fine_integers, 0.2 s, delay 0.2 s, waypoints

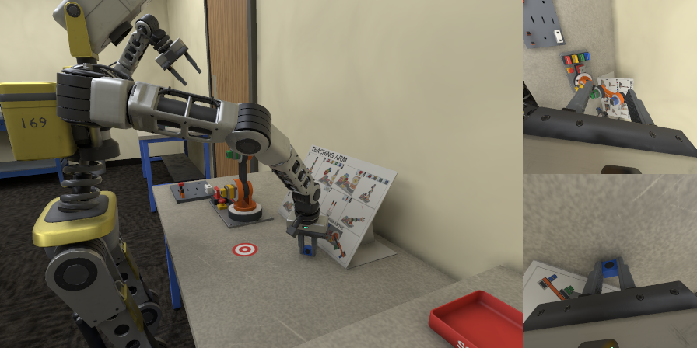R 557 -181 756, 15 14 -98, -70 71 0, 25. L 343 311 1264, 64 0 -77, 72 -33 61, 60. Base. Camera 114 -858 1242, 38 88 -29, 92 -40 -1
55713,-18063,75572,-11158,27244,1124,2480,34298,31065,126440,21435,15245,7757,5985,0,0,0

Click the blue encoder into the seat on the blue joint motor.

55662,-17993,75768,-11196,27201,1238,1522,34305,31091,126419,21446,15308,7692,5985,-7,0,0
